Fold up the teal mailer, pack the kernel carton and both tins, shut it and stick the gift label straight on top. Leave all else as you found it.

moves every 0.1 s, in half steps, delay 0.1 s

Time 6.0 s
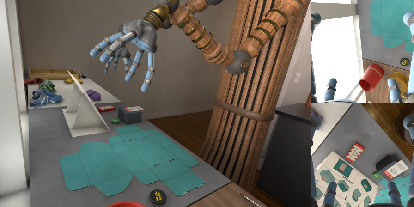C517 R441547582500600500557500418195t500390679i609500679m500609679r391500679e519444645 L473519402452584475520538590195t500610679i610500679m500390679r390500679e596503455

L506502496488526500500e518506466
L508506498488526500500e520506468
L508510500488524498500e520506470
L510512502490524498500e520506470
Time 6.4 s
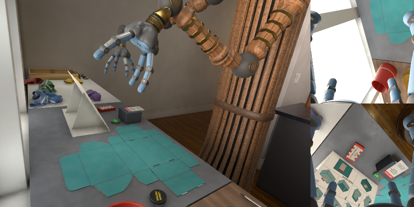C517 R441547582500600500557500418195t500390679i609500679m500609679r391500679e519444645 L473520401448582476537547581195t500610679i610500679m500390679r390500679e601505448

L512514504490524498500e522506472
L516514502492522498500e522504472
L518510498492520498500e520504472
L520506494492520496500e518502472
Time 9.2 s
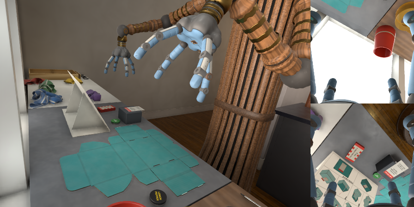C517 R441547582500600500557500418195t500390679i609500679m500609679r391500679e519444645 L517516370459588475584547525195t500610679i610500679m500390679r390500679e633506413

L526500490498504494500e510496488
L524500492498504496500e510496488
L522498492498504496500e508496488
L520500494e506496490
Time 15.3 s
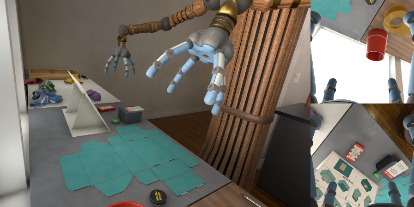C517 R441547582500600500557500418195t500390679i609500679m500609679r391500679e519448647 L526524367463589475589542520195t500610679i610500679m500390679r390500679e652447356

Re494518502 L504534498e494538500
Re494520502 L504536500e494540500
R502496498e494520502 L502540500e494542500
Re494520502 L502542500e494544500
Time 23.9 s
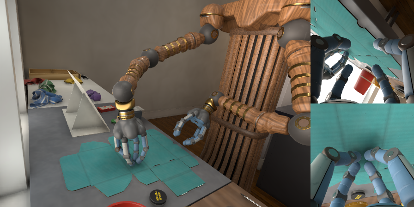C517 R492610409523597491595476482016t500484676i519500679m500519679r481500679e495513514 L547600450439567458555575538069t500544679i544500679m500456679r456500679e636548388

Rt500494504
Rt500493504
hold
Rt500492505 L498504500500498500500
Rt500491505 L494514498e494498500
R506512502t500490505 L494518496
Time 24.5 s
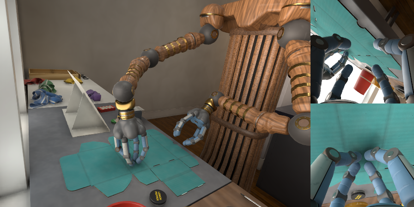C517 R492610409522597491595476482016t500484677i519500679m500519679r481500679e495513514 L547600450439567458555575538069t500544679i544500679m500456679r456500679e636548388

Rt500489505 L494514496
L492508496
Rt500487506 L488504492
Rt500487506 L484502488t500502501
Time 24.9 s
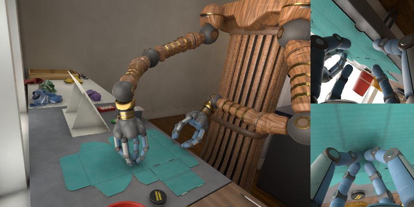C517 R492610409522597491595476482016t500484677i519500679m500519679r481500679e495513514 L545604449439567457555575538067t500543678i544500679m500456679r456500679e636548388

Rt500487506 L484500488t500503501
Rt500486507 L488500492t500504501
Rt500486507
Rt500485507 L492502494496500506500t500503502
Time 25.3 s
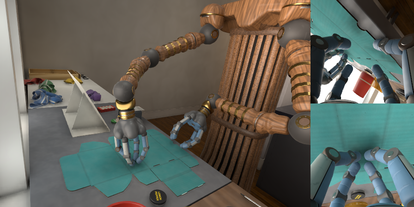C517 R492609408522597491595477482017t500483678i519500679m500519679r481500679e496512513 L543604448440568458555574539068t500544678i544500679m500456679r456500679e636547387

L496498498492500512500
Rt500485506 L498494500488500516500
L500490500488500518500
Rt500484506 L500488500488500518500
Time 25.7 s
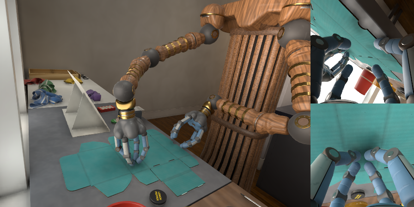C517 R492609408522597491595477482017t500482678i519500679m500519679r481500679e496512513 L543603448436563456552578536071t500546679i544500679m500456679r456500679e635547387

R506514504t500484507 L500484500488498518500t500498500
Rt500483507 L502480502488498518500t500495499
L502478502486500518500t500493498
L502476500488500518500t500492498
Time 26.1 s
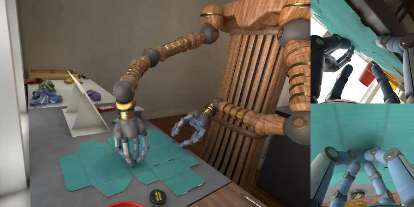C517 R492609408522597491595476482018t500482678i519500679m500519679r481500679e495512513 L544600448431554452544584531075t500551681i544500679m500456679r456500679e634548389

Rt500484507 L500474498488500516500t500492498
Rt500484507 L498478498490500512500t500492498
L496488496494498508500
Lt500495499
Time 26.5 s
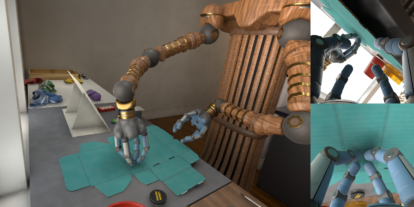C517 R492609408522597491595477482019t500481678i519500679m500519679r481500679e495512513 L545594449426543449536590524070t500546679i544500679m500456679r456500679e632548389

hold
hold
Rt500485507 L490492494496500506500t500498500
L488486492
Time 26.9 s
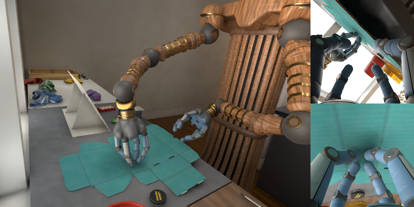C517 R492609408522597491595476482019t500481678i519500679m500519679r481500679e495512513 L545594449426542448535591524067t500543678i544500679m500456679r456500679e632548389

L488482490494498506500t500499500
L486482490494498508500
Rt500486506 L484476488494500508500e504500498
R504518506 L482470486494500508500t500500501e520506500
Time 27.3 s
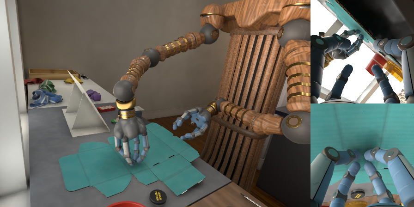C517 R492609408522597491596477482020t500480679i519500679m500519679r481500679e495512513 L545590449425540447533592523067t500543678i544500679m500456679r456500679e631548389

Rt500487505 L480464484494498510500t500501501e516502498
L480460482494498510500t500502502e502494494
L478460482
Rt500488505 L476460482t500503502
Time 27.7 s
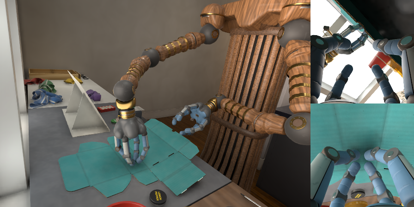C517 R492609408522597490596477482020t500480679i519500679m500519679r481500679e496512513 L543583448424537447530593522066t500542677i544500679m500456679r456500679e634549389

L472458480t500505503
Rt500488506 L472456478e510498494
L472456478t500505502e524508502
Rt500488506 L476454484t500500499e516506502
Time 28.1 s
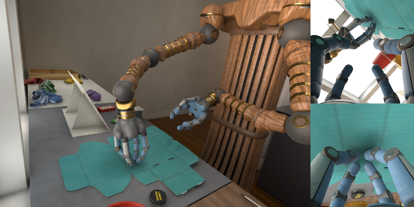C517 R492609408522597491596477482019t500481678i519500679m500519679r481500679e495512513 L538574444424536446529593521069t500545680i544500679m500456679r456500679e635548388

Rt500487506 L476452484496502504500
L472452482496500506500
Rt500487506 L466450478496500506500
L462450474
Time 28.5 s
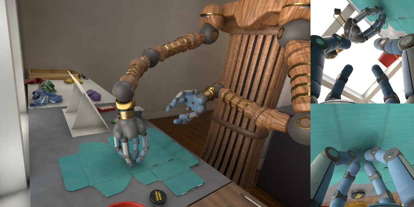C517 R492609408522597491596477482018t500482678i519500679m500519679r481500679e495512514 L532564440423533446527594519069t500545679i544500679m500456679r456500679e635548387

L454450466
L444452460498500502500e482480484
L436458456496500506500e478476482
L434464454496500508500e480474480
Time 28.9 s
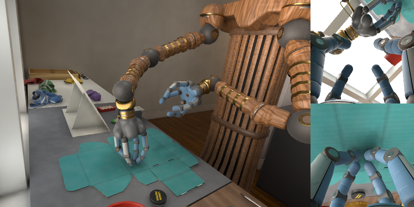C517 R492609408522597491596477482018t500481678i519500679m500519679r481500679e495512514 L521553432423531445526595518069t500545679i544500679m500456679r456500679e632545385

L432474452496502506500e482476482
L436482456496502504500e484478484
L462490472498502504500
hold
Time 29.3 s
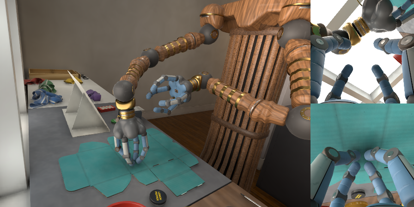C517 R492609408522597491596477482018t500482678i519500679m500519679r481500679e495512514 L508547423422527444522596515069t500545679i544500679m500456679r456500679e628540382

hold
hold
R504516504 L530522524502500496500
R502516502500498498500 L562546548506500492500e522524516
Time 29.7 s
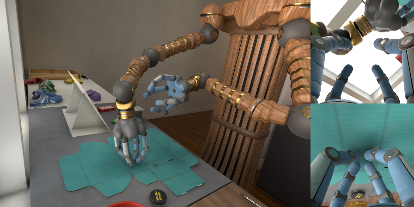C517 R492609408522597491596477482019t500481678i519500679m500519679r481500679e495512514 L505547421421526445521597515069t500545679i544500679m500456679r456500679e628539382

L576554558508500490500e524528518
Rt500486506 L576554556508498488500e524528520
L574556554508498488500e522526522
Rt500486506 L574556556508500488500e522526522
